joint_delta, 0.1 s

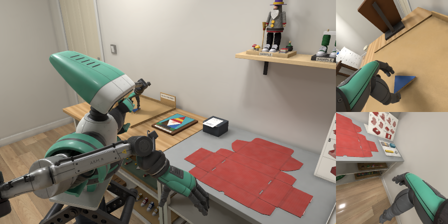R joints 47 117 -11 138 99 -61 44, 404 -289 226, 0 0 -100, 100 0 0, 96, tips 15 -12 123, 21 106 124, 4 106 125, -13 107 122, -28 104 102. L joints 85 113 -96 50 71 -80 96, 0 865 55, -2 -1 -100, 90 -43 -1, 57, tips 15 -11 124, 24 -83 126, 6 -83 125, -10 -40 67, -21 -39 60. Torso joints 175. Base. Camera 424 -804 725, -9 92 -39, 100 8 -3

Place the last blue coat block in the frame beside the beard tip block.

R499500501500500500500500 L502496492488500510493500t500500500i500499500m500500500r500500500l501500500 B500500500
